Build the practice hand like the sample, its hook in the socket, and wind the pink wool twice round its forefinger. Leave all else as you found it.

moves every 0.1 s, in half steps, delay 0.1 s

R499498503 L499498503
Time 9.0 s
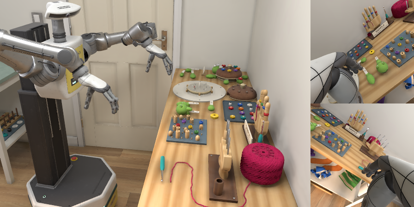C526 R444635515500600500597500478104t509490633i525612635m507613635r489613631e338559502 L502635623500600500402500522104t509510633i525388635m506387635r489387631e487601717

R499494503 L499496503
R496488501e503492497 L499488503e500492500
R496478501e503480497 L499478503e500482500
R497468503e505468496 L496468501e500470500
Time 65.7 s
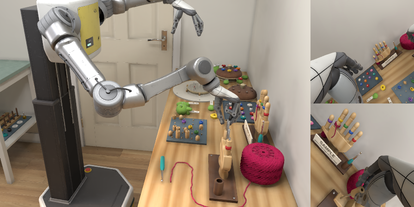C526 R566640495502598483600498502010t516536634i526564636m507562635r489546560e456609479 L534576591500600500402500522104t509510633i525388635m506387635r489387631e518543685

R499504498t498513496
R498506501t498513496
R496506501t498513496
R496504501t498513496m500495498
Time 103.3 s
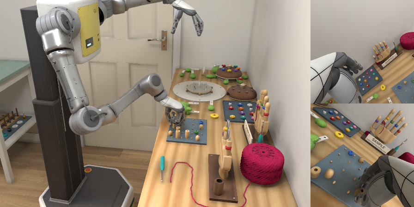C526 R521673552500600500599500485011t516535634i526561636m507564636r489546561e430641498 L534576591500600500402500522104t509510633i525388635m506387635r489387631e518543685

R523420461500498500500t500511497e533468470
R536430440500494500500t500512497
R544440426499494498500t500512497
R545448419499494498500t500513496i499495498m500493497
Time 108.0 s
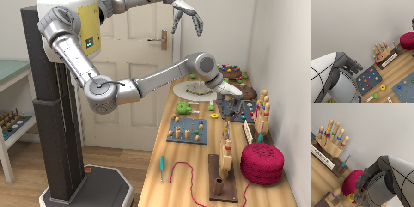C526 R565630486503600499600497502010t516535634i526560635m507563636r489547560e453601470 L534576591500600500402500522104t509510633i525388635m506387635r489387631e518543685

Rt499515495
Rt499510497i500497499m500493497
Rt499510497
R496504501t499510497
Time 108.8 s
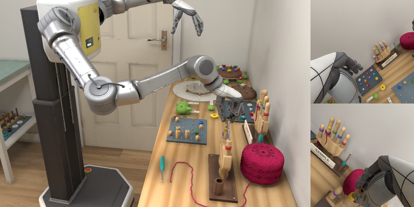C526 R565633486503600499600497502011t516535634i526561635m508563636r489547560e453603471 L534576591500600500402500522104t509510633i525388635m506387635r489387631e518543685

R498512501t500499500i501500500m501500500
Ri500501500m501501500
Rm500501500
Rt500499500i499501500
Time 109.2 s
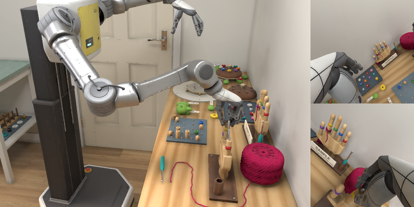C526 R565636485503600499600497502013t516533635i527561636m508565636r489547560e452604472 L534576591500600500402500522104t509510633i525388635m506387635r489387631e518543685

Ri500501500m500501500
Rt499496500i500505500m500504500
Ri500507500m500505500r500498505
R496482501t500498500
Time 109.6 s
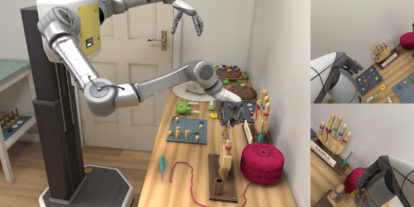C526 R565636485503600499600497502017t515532635i526564636m508567636r489547560e452604471 L534576591500600500402500522104t509510633i525388635m506387635r489387631e518543685

R497458503t500501500m499501500r500499506
R496452521500498500500t500502500m499500499r500499506e513478495
R490468549500496500500r500499505
R485498575499494503500
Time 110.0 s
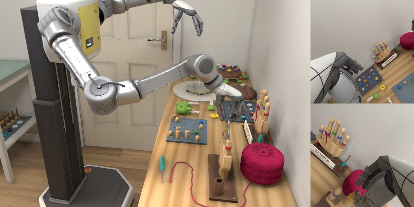C526 R564630487503600499600497502023t515531635i526570636m507570636r489545568e453602470 L534576591500600500402500522104t509510633i525388635m506387635r489387631e518543685

R484530590501494502500r500499502
R484548595501494502500
R484552595501492502500
R484552595501492502500
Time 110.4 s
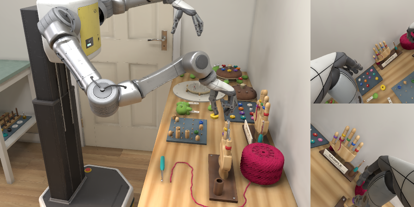C526 R561635504502600499600498506022t515531635i526570636m507570635r489543571e454607475 L534576591500600500402500522104t509510633i525388635m506387635r489387631e518543685

R483552597500494500500
R482552595500494500500
R481552594500492500500
R484552595501492502500
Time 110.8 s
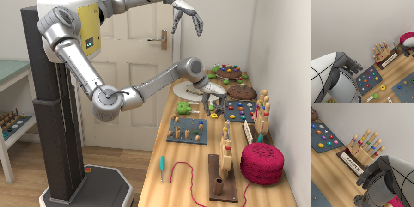C526 R558646524502600499599498511022t515531635i526570636m507570635r489543571e454616483 L534576591500600500402500522104t509510633i525388635m506387635r489387631e518543685

R484552595501494502500
R483554593501494502500
R482556591502494499500
R485554571502494499500
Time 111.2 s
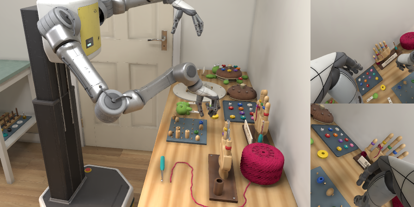C526 R555657544500600500599500516022t515531635i526570636m507570635r489543571e456624494 L534576591500600500402500522104t509510633i525388635m506387635r489387631e518543684

R490552545500496500500e498518529
R496536521
R497516508
hold
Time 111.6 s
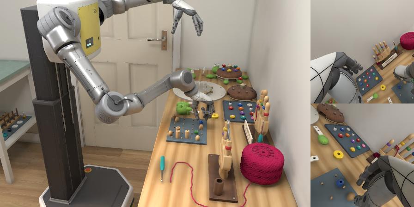C526 R553668555500600500598500519022t515531635i526570636m507570635r489543571e455629501 L534576591500600500402500522104t509510633i525388635m506387635r489387631e518543685

hold
hold
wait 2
R499500496
hold
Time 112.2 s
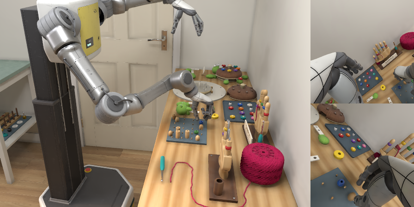C526 R553669555500600500598500519022t515531635i526570636m507570635r489543571e455629501 L534576591500600500402500522104t509510633i525388635m506387635r489387631e518543685

hold
R498500501
R498516501
R498536501
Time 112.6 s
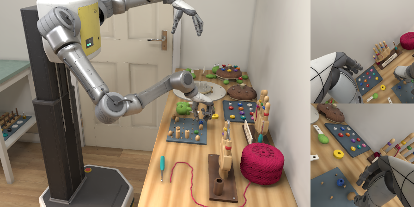C526 R553669554500600500598500519022t515531635i526570636m507570635r489543571e455629501 L534576591500600500402500522104t509510633i525388635m506387635r489387631e518543685

R498544501
R496540500
R498524501
R498510501t500503500i500497500m500499500
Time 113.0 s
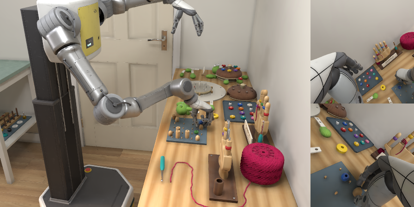C526 R553678554500600500598500519022t515531635i526570636m507570635r489543571e453631503 L534576591500600500402500522104t509510633i525388635m506387635r489387631e518543685

R498504501t501506500i500494500m500495500
Ri500494500
Rt501506500i500493500m500495500
Rt500501499i499497499m501500500
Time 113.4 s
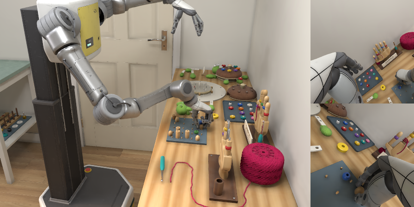C526 R553679555500600500598500519014t516535635i526565636m507566635r489543571e452632503 L534576591500600500402500522104t509510633i525388635m506387635r489387631e518543685

Rt501508498i499495498m500498499r500500499
R497500499t502515495i498493497m500495497r500500497
Rt502517495m499493497
Rt501512496m500495498r500500497
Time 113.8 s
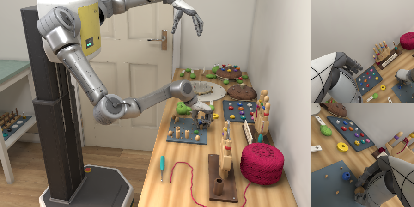C526 R553679555500600500598500519011t516537634i526564636m507565635r489543569e452632503 L534576591500600500402500522104t509510633i525388635m506387635r489387631e518543685

R498492501t501512496r500500497
R497480499t501512496m500495498r500500497
R499458498t501513496r500500497
R499434496t501513496i499492497r500501497
